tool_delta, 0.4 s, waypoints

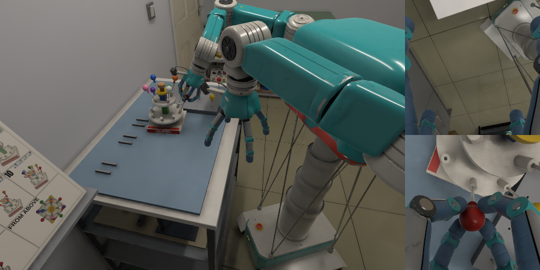R -85 472 804, -41 91 7, 43 13 89, 19, tips 0 -17 122, 16 0 122, 0 16 122, -16 0 122. L 70 349 406, 0 100 0, -24 0 97, 126, tips 0 73 123, 73 0 123, 0 -73 123, -73 0 123. Base. Camera 1473, -3 64 76, 100 4 0

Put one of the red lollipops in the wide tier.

R500500508500500500485t500506497i490499495m500491496r510499496 Lt500500500 B500500500
